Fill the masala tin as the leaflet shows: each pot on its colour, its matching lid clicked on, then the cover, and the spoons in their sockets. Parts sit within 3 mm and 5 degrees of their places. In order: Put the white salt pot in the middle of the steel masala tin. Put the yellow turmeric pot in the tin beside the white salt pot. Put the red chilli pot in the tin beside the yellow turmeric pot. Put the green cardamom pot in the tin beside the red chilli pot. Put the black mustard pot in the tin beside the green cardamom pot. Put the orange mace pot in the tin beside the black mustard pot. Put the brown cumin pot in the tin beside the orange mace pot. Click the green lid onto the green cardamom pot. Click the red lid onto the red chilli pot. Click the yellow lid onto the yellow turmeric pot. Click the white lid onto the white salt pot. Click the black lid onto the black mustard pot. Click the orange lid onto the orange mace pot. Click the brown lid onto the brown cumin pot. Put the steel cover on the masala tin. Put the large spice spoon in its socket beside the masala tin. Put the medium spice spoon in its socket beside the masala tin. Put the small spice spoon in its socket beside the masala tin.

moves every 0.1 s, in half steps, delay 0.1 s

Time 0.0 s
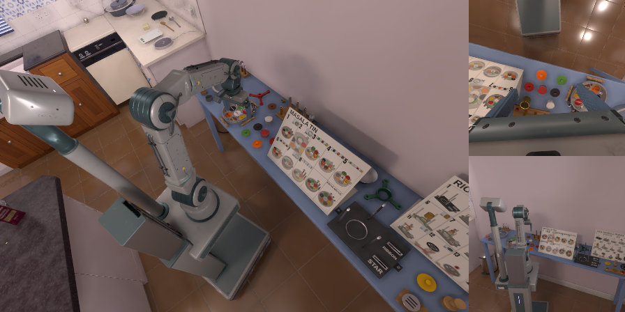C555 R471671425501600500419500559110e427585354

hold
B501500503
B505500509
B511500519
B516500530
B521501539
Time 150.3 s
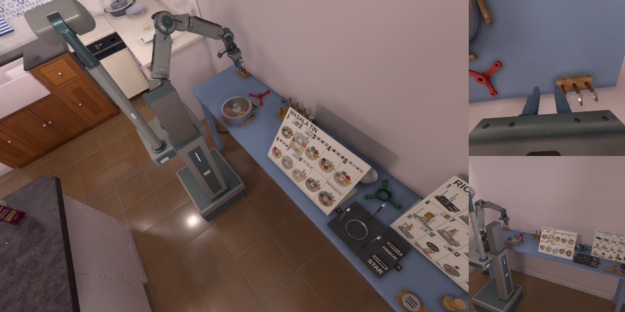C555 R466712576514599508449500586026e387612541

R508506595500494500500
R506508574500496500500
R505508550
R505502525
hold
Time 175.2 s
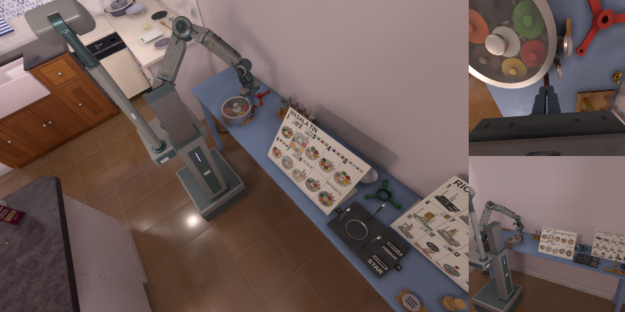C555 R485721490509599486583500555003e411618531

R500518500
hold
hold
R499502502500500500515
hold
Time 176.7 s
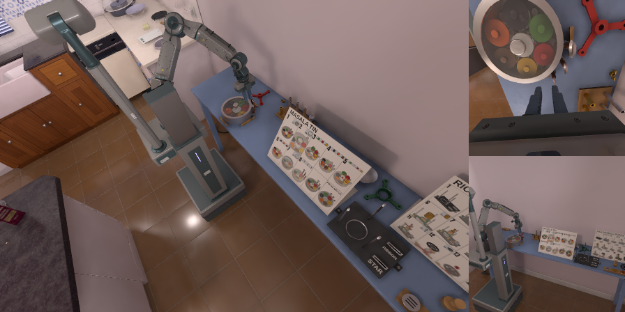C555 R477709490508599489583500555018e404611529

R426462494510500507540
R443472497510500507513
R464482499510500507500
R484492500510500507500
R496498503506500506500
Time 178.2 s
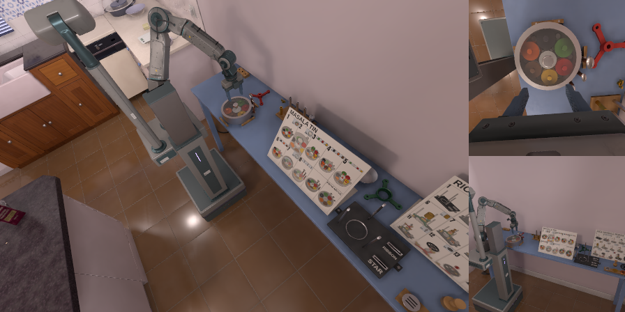C555 R462701489500600500583500555069e392599520

hold
hold
hold
hold
hold
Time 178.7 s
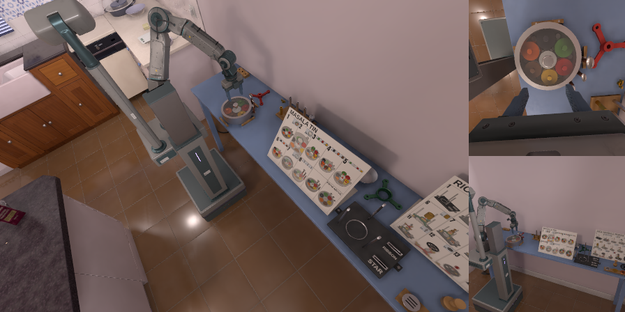C555 R462701489500600500583500555069e392599520

done
